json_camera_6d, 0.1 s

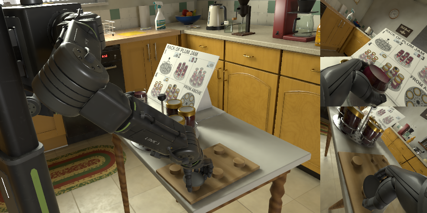R 95 211 780, 7 92 38, 45 -37 81, 51, tips 13 8 104, 18 71 105, 3 72 105, -11 66 102, -23 67 91. L -80 -37 1312, 97 18 -14, -20 40 -89, 54, tips 14 -4 104, 16 -70 105, 3 -71 105, -11 -73 102, -24 -74 91. Base. Camera 532, -7 -92 -39
{"right": {"position": [0.095, 0.211, 0.780], "rotation": [-0.893, -0.115, 0.436, 0.446, -0.373, 0.814], "gripper": 0.051, "thumb": [0.013, 0.008, 0.104], "index": [0.018, 0.071, 0.105], "middle": [0.003, 0.072, 0.105], "ring": [-0.011, 0.066, 0.102], "little": [-0.023, 0.067, 0.091]}, "left": {"position": [-0.080, -0.037, 1.312], "rotation": [0.104, -0.900, -0.424, -0.203, 0.398, -0.894], "gripper": 0.054, "thumb": [0.014, -0.004, 0.104], "index": [0.016, -0.070, 0.105], "middle": [0.003, -0.071, 0.105], "ring": [-0.011, -0.073, 0.102], "little": [-0.024, -0.074, 0.091]}, "base": [0.000, 0.000, 0.000]}

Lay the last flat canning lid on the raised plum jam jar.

{"right": {"position": [0.096, 0.187, 0.781], "rotation": [-0.893, -0.115, 0.435, 0.445, -0.373, 0.814], "gripper": 0.037, "thumb": [0.013, 0.011, 0.104], "index": [0.018, 0.069, 0.105], "middle": [0.003, 0.072, 0.105], "ring": [-0.011, 0.066, 0.102], "little": [-0.023, 0.067, 0.091]}, "left": {"position": [-0.078, -0.059, 1.297], "rotation": [0.104, -0.899, -0.426, -0.212, 0.398, -0.892], "gripper": 0.039, "thumb": [0.014, -0.047, 0.094], "index": [0.017, -0.043, 0.099], "middle": [0.003, -0.056, 0.102], "ring": [-0.010, -0.065, 0.102], "little": [-0.023, -0.070, 0.092]}, "base": [0.000, 0.000, 0.000]}
